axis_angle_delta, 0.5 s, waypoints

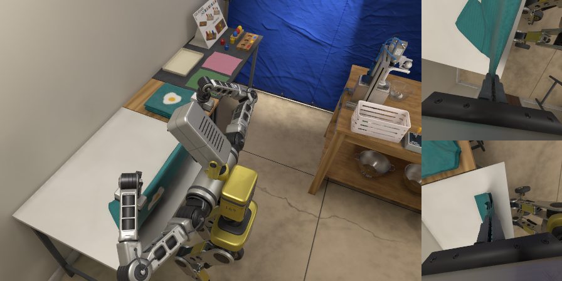R 272 -331 296, 12 0 -99, -99 0 -12, 4. L 276 282 296, 12 -1 -99, -99 1 -12, 4. Base. Camera -224 756 1385, 25 -64 -73, -91 -41 4

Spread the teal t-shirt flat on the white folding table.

right position: 3.3 0.0 -1.0; rotation: -0.03 1.00 -0.01 2.6; gripper: 0.5
left position: 3.3 -0.1 -0.9; rotation: 0.04 1.00 0.00 3.1; gripper: 0.0
base: 0.0 0.0 0.0
